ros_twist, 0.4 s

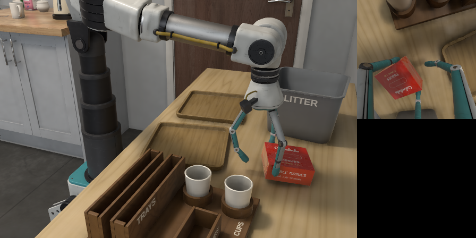R 700 -355 37, 4 1 -100, -67 74 -2, 91, tips 0 -59 199, 28 16 198, -52 36 199. Base. Camera 778 -1090 497, -33 84 -44, 93 36 -1

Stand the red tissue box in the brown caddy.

twist: {linear: {x: 0.025, y: -0.103, z: 0.148}, angular: {x: 0.36, y: -0.26, z: -0.79}}
gripper: {position: 0.075}
thumb: {thumb_x: 0.000, thumb_y: 0.000, thumb_z: 0.000}
index: {index_x: -0.005, index_y: -0.001, index_z: 0.000}
middle: {middle_x: 0.000, middle_y: -0.003, middle_z: 0.000}
cmd_vel: {linear: {x: 0.000, y: 0.000}, angular: {z: 0.000}}
